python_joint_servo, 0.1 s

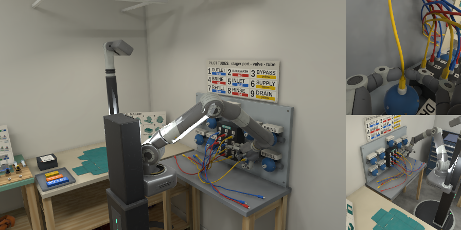R joints 48 47 29 89 1 77 -147, 620 -102 127, 8 68 -73, 1 73 68, 5, tips 0 -16 157, 30 115 164, 0 12 160, -30 114 166. Torso joints 721. Base. Camera -612 -1155 810, 56 80 -23, 81 -58 -4
arm.servo_j([0.845, 0.814, 0.505, 1.555, 0.016, 1.337, -2.563])
arm.gripper.move(0.005)
arm.move_thumb(0.000, -0.016, 0.157)
arm.move_index(0.030, 0.115, 0.164)
arm.move_middle(0.000, 0.012, 0.160)
arm.move_ring(-0.030, 0.114, 0.166)
torso.move(0.721)
base.move(0.000, 0.000, 0.000)

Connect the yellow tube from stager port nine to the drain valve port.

arm.servo_j([0.844, 0.814, 0.504, 1.555, 0.014, 1.340, -2.564])
arm.gripper.move(0.018)
arm.move_thumb(0.000, -0.022, 0.158)
arm.move_index(0.030, 0.124, 0.156)
arm.move_middle(0.000, 0.020, 0.160)
arm.move_ring(-0.030, 0.122, 0.160)
